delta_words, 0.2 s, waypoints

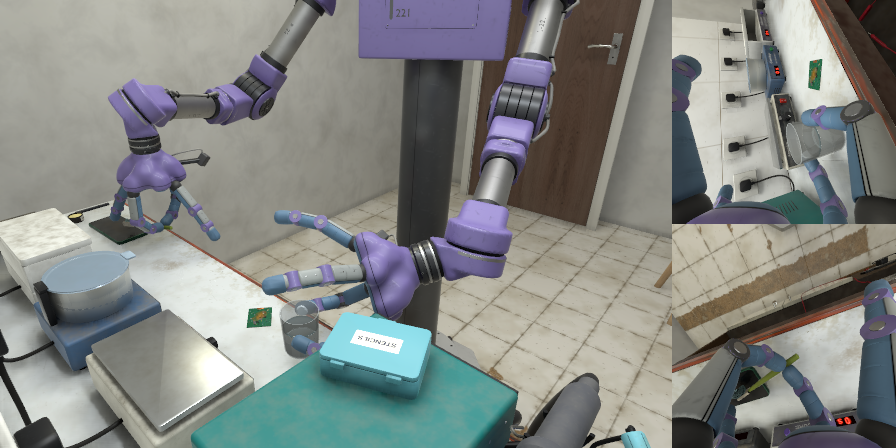R -390 435 901, -2 100 5, -35 4 -93, 1, tips 0 -10 163, 135 0 167, 0 11 163, -132 0 169. L -66 388 545, -95 31 -5, 19 67 72, 161, tips 0 46 175, 135 0 163, 0 -135 163, -54 0 179. Camera 1231, -1 43 90, 100 2 0

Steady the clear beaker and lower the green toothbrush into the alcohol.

R left 1 down 1 near 1 tipaway 1 ccw 9 close 1t500502499i500500500m500496498r500500500 L right 0 tipaway 0 close 2t500497499i500500500m500500500r502503500
